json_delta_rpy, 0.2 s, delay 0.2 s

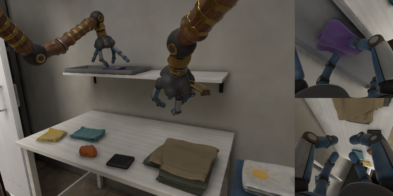R 481 -366 329, 54 30 -79, -55 83 -6, 46, tips 0 -33 179, 33 0 179, 0 33 179, -33 0 179. L 844 205 450, 31 0 -95, -95 2 -31, 40, tips 0 30 179, 146 0 158, 0 -30 179, -143 0 160. Base. Camera -216 -629 545, 85 45 -25, 46 -89 -3

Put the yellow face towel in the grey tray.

{"left": {"position": {"x": -8.7, "y": 0.6, "z": 18.1}, "rotation": {"roll": -0.5, "pitch": -2.4, "yaw": 0.0}}}
